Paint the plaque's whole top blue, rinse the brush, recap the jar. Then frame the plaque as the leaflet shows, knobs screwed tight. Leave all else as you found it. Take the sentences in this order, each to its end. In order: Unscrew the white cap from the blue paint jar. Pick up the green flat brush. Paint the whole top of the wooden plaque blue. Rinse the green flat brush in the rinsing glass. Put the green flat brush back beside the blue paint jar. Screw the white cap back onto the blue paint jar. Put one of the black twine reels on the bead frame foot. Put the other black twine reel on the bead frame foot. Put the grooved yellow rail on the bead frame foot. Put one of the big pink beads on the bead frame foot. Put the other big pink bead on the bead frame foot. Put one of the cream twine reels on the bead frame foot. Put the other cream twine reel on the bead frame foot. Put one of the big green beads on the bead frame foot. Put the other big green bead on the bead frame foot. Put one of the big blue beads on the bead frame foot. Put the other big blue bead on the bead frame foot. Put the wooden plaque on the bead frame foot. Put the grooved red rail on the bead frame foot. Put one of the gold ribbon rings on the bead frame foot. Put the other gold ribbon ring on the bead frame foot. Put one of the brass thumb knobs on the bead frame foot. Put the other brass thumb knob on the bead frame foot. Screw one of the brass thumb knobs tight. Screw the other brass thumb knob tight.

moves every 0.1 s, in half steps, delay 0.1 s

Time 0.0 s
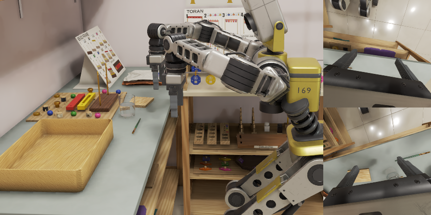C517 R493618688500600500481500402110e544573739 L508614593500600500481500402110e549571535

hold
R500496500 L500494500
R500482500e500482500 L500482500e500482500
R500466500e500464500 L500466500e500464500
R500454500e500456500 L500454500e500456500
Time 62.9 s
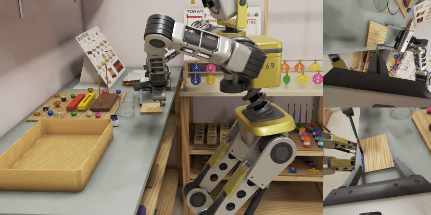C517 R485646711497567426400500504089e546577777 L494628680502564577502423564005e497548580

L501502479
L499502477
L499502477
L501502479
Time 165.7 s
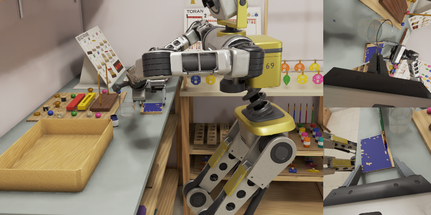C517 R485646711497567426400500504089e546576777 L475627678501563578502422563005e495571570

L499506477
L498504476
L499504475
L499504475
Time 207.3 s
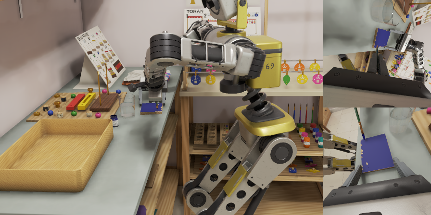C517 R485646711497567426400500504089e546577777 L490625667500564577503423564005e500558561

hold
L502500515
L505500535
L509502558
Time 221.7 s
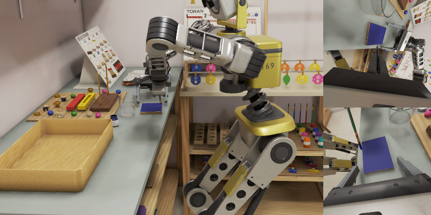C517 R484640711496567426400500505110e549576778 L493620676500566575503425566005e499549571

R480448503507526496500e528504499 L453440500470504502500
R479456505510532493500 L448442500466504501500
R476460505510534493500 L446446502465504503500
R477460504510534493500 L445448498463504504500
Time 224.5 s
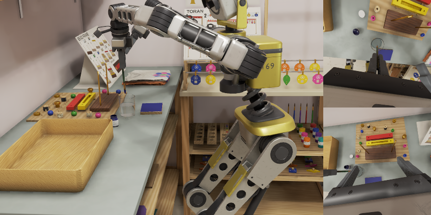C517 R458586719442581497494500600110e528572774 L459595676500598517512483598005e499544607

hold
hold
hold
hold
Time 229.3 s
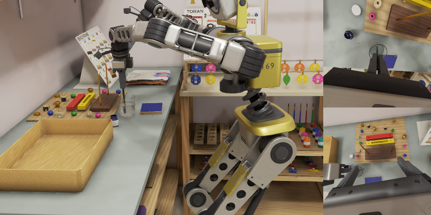C517 R458587719442581497494500600110e528572774 L458616678500598517512483598005e496552606

L524500512
L508500524
L488500524
L475500507
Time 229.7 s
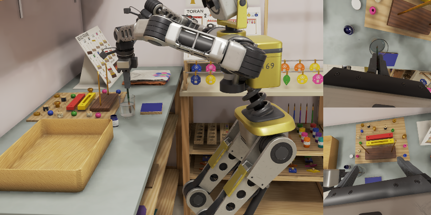C517 R458587719442581497494500600110e528572774 L462616680500599517512483598005e496552610

L474500487
L492500476
L513500477
L525498493
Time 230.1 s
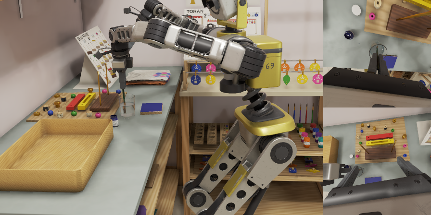C517 R458587719442581497494500600110e528572774 L459616678500598517512483598005e496552606

L524500512
L508500524
L487500523
L475500507
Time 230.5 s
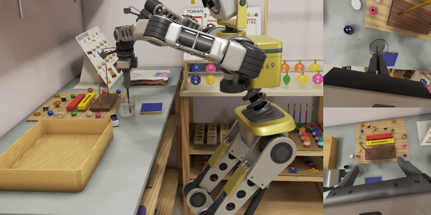C517 R458587719442581497494500600110e528572774 L462616680500599517512483598005e496552609

L476500488
L492500476
L513500477
L525500493
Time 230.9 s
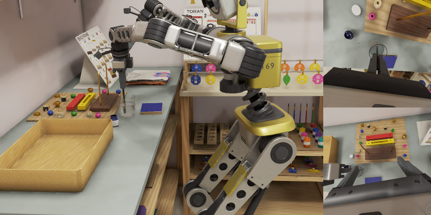C517 R458587719442581497494500600110e528572774 L458616678500598517512483598005e496552606

L524500512
L507500525
L488500524
L475500507
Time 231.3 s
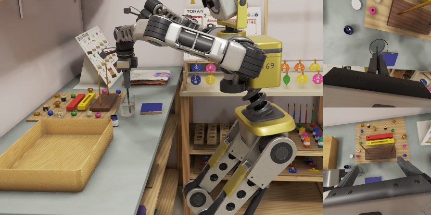C517 R458587719442581497494500600110e528572774 L461616681500599517512483598005e496552610

L473498488
L491486483
L511472488
L514456491
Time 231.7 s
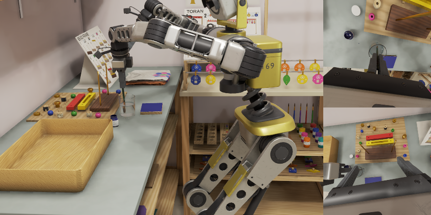C517 R458587719442581497494500600110e528572774 L458614679500598517512483598005e496551608

L507446490
L502442489
L501444490
L500452492
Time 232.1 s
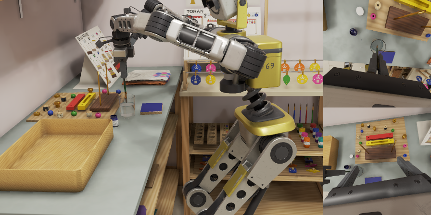C517 R458587719442581497494500600110e528572774 L460602677500598517512483598005e498545606

L500462494
L498478496
hold
hold
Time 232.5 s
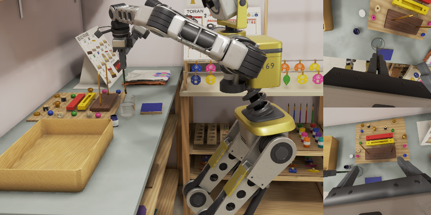C517 R458587719442581497494500600110e528572774 L460595675500598517512483598005e499543606

hold
hold
hold
hold
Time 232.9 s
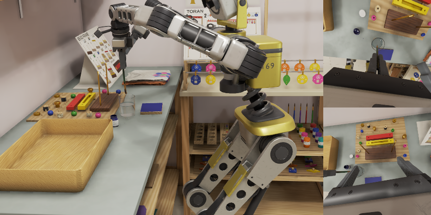C517 R458587719442581497494500600110e528572774 L460595675500598517512483598005e499544606

hold
hold
hold
hold
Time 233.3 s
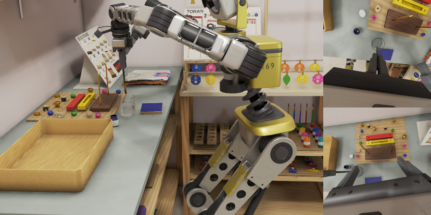C517 R458587719442581497494500600110e528572774 L460595675500598517512483598005e499544606

hold
hold
hold
hold
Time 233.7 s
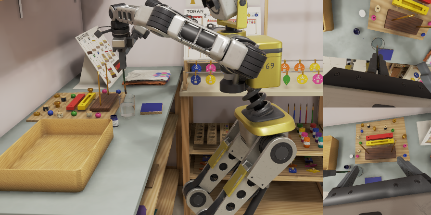C517 R458587719442581497494500600110e528572774 L460595675500598517512483598005e499544606

hold
hold
hold
hold
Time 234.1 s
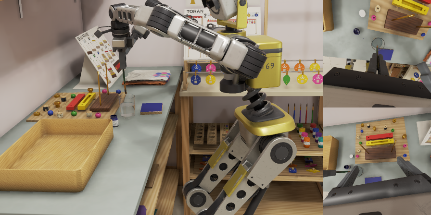C517 R458587719442581497494500600110e528572774 L460595675500598517512483598005e499544606

hold
hold
hold
hold
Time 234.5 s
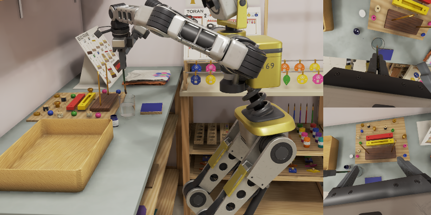C517 R458587719442581497494500600110e528572774 L460595675500598517512483598005e499544606

hold
hold
hold
hold
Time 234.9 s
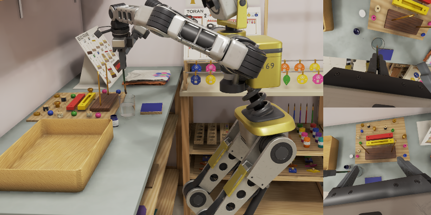C517 R458587719442581497494500600110e528572774 L460595675500598517512483598005e499544606

hold
hold
hold
hold
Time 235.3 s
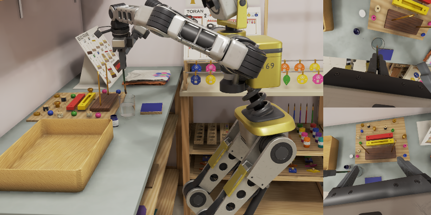C517 R458587719442581497494500600110e528572774 L460595675500598517512483598005e499544606

hold
hold
hold
hold
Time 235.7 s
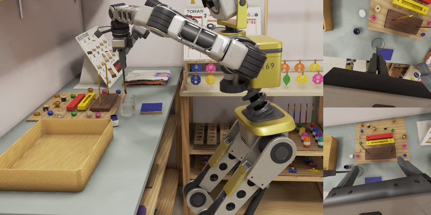C517 R458587719442581497494500600110e528572774 L460595675500598517512483598005e499544606

hold
hold
hold
hold
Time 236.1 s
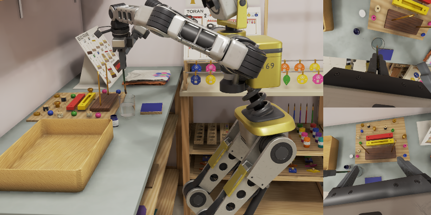C517 R458587719442581497494500600110e528572774 L460595675500598517512483598005e499544606

hold
hold
hold
hold
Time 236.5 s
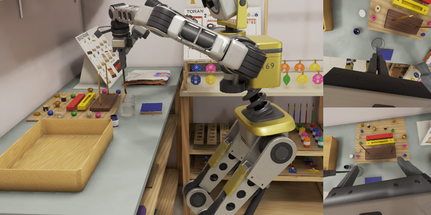C517 R458587719442581497494500600110e528572774 L460595675500598517512483598005e499544606

hold
hold
hold
hold
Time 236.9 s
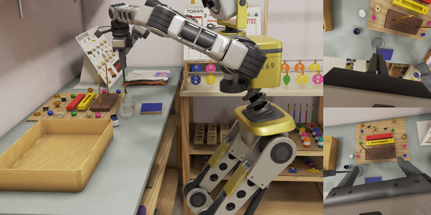C517 R458587719442581497494500600110e528572774 L460595675500598517512483598005e499544606

hold
hold
hold
hold
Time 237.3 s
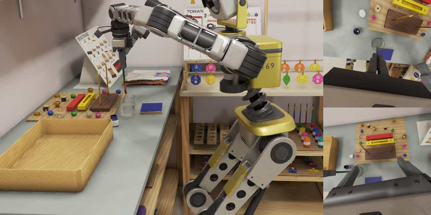C517 R458587719442581497494500600110e528572774 L460595675500598517512483598005e499544606

hold
hold
hold
hold
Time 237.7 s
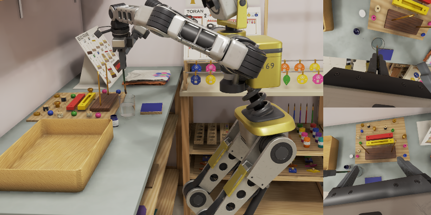C517 R458587719442581497494500600110e528572774 L460595675500598517512483598005e499544606

hold
hold
hold
hold
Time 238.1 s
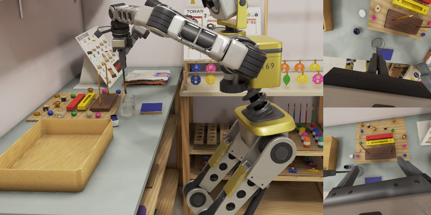C517 R458587719442581497494500600110e528572774 L460595675500598517512483598005e499544606

hold
hold
hold
hold
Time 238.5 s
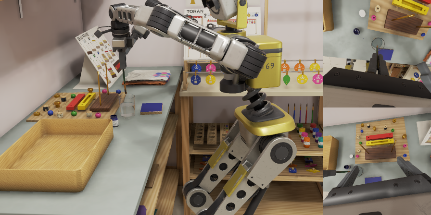C517 R458587719442581497494500600110e528572774 L460595675500598517512483598005e499544606

hold
hold
hold
hold
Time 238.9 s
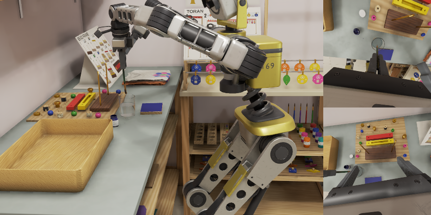C517 R458587719442581497494500600110e528572774 L460595675500598517512483598005e499544606

hold
hold
hold
hold
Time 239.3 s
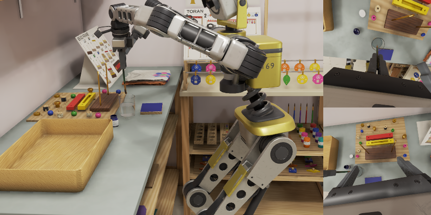C517 R458587719442581497494500600110e528572774 L460595675500598517512483598005e499544606

hold
hold
hold
hold
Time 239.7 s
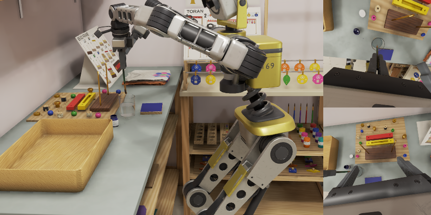C517 R458587719442581497494500600110e528572774 L460595675500598517512483598005e499544606

hold
hold
R501504490497504497496 L501496490504498501500
R501506476491508492487 L502496474509494503500
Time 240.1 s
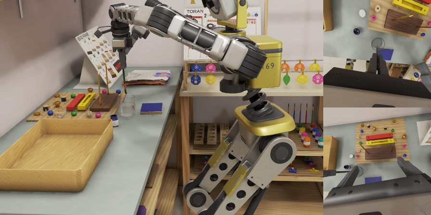C517 R458587718442581497495500600110e527572774 L460595675500598518512483598005e499543604

R501508458485512486500e461490486 L504502452517488502500e501482416
R501512446481514482490e453488480 L506510435523484502500
R501512441478516480500e450492478 L509512423526482502500
R501514438477518478490e448494473 L510514419527482503500
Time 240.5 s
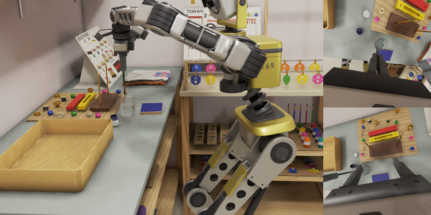C517 R459589708451587491505513599087e517570770 L461596664495595531503469595005e500541581

R501512435478518480500e448494471 L510514419527482503500
R501512435478518480490e454492470 L510512419527480503500
R501514438477518478500e459494470 L509514418527480503500
R501512438477518478490e462500473 L509514418527480503500
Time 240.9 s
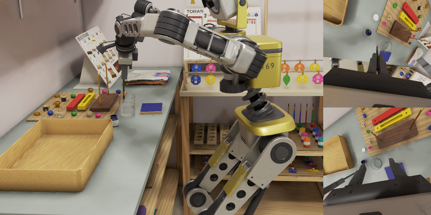C517 R459592694464591482523527594067e507569764 L463599645486586549490449586005e509545554

R501512435477518478500 L509512418527480503500
R501510435477518478492 L509512418527482503500
R501512435479518478500 L507512419526482502500
R501512435481518477495 L506512426524484503500
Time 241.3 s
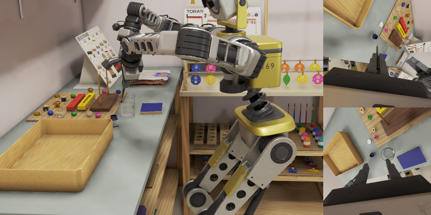C517 R459594680476592470541538583049e498570757 L464602627476573563480432571005e524556534

R502512436482518475500 L505508445519488504500
R501510438485518472497 L503504462513490501500
R501510438489518471500 L501502482
R502512436489518471496 L500502494
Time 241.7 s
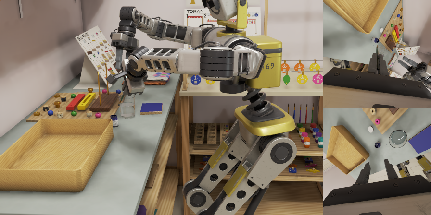C517 R459597664492592461562535570041e490571748 L465603616468564570475423559005e534562527

R501512438489518471500
R501510438489516471497
R501510438489516471500
R501510438491518472497
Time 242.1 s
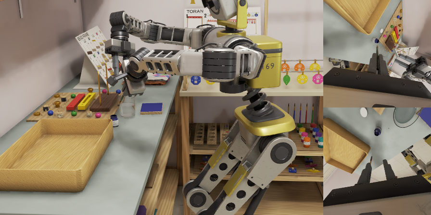C517 R459599651506589454576526560034e484573738 L465603616468564570475424559005e534562527

R501508438492518471500
R501508438490518469497
R501508441489518471500
R501508443491516475500
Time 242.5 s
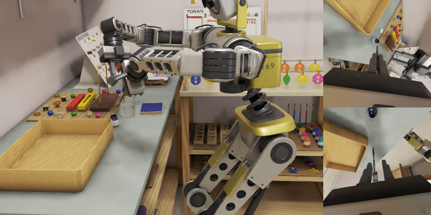C517 R459602636520581445589508545028e479577728 L465603616468564570475424559005e534562527

R500506456494512480500
R500504470495508487500
R501502484496504493500
R500500497499502499497
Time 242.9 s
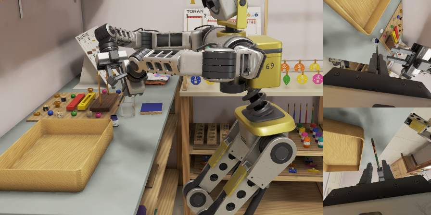C517 R459603629525577441592500539028e478579723 L465603616468564570475424559005e534562527

R500498500500500500497
hold
R500500500
hold
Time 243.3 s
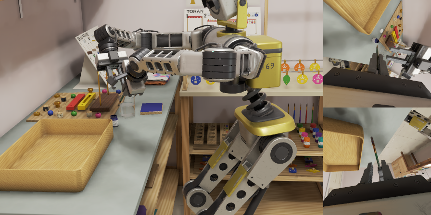C517 R459603629525577441592500539025e478579723 L465603616468564570475424559005e534562527

hold
hold
hold
hold
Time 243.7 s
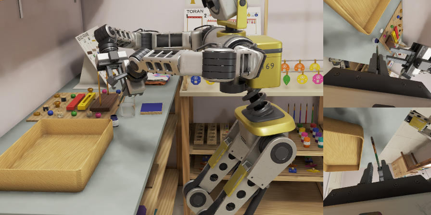C517 R459603629525577441592500539025e478579723 L465603616468564570475424559005e534562527

hold
hold
hold
hold
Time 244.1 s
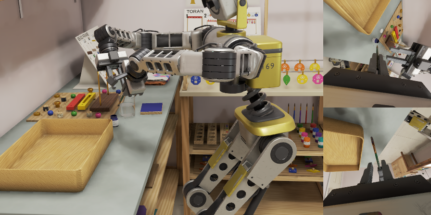C517 R459603629525577441592500539025e478579723 L465603616468564570475424559005e534562527

hold
hold
hold
hold
